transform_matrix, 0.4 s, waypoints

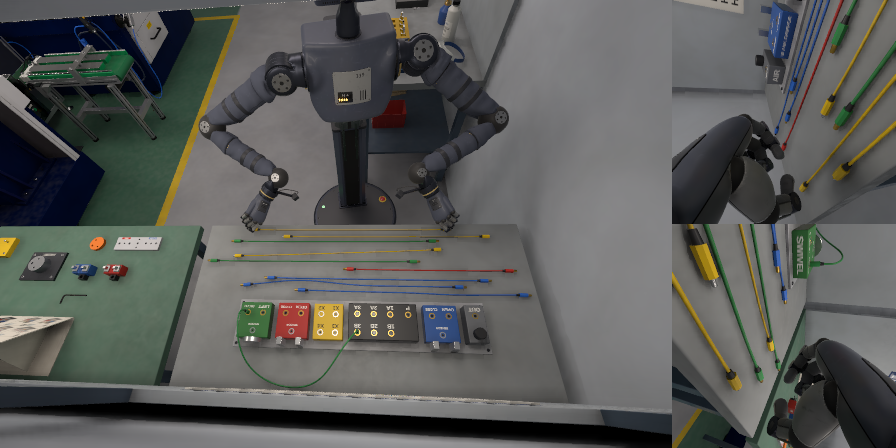R 377 -450 72, -11 -76 -64, 99 -14 0, 10, tips 18 29 107, 17 65 108, 6 43 74, -10 41 65, -22 39 60. L 494 298 86, 10 67 -74, -99 8 -5, 10, tips 18 -29 106, 17 -65 108, 7 -43 74, -10 -40 66, -21 -39 59. Base. Camera 992 -94 1053, -49 -2 -87, 10 99 -8
right matrix: 0.092 0.990 -0.106 0.377 0.638 -0.140 -0.757 -0.450 -0.765 0.002 -0.644 0.072; gripper: 0.010; thumb: 0.018 0.029 0.107; index: 0.017 0.065 0.108; middle: 0.006 0.043 0.074; ring: -0.010 0.041 0.065; little: -0.022 0.039 0.060
left matrix: -0.027 -0.995 0.097 0.494 -0.739 0.085 0.668 0.298 -0.673 -0.053 -0.738 0.086; gripper: 0.010; thumb: 0.018 -0.029 0.106; index: 0.017 -0.065 0.108; middle: 0.007 -0.043 0.074; ring: -0.010 -0.040 0.066; little: -0.021 -0.039 0.059
base: 0.000 0.000 0.000

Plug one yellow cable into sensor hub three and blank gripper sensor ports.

right matrix: 0.086 0.990 -0.111 0.376 0.641 -0.140 -0.755 -0.450 -0.763 -0.007 -0.646 0.054; gripper: 0.011; index: 0.018 0.064 0.108; middle: 0.006 0.044 0.074; ring: -0.010 0.041 0.066
left matrix: -0.093 -0.989 0.111 0.485 -0.636 0.145 0.758 0.310 -0.766 0.000 -0.643 0.054; gripper: 0.011; middle: 0.007 -0.044 0.073; little: -0.022 -0.039 0.058
